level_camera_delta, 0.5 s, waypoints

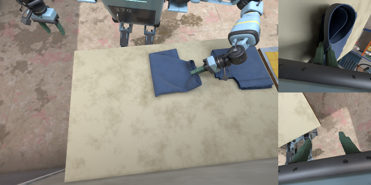R -441 566 560, 0 100 0, -99 0 15, 70. L 306 678 374, -73 68 -8, -68 -74 -6, 6. Base. Camera 739, 0 94 35, 100 0 0

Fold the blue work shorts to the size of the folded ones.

R500499500500500500500 L504502500500500501499 B500500500
